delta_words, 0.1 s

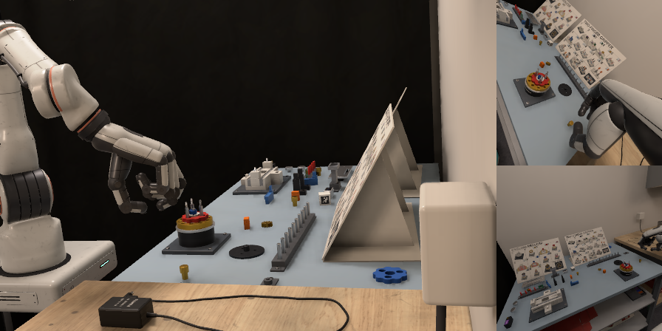R -214 289 1104, 2 100 2, 97 -3 23, 5, tips 24 47 154, 25 86 157, 9 62 105, -14 57 94, -30 55 85. Base. Camera 424, -2 19 98, 100 9 0

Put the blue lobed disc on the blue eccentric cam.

R right 14 up 27 near 3 cw 2 open 11t499490501i498510500m500500500r500500500l501500500
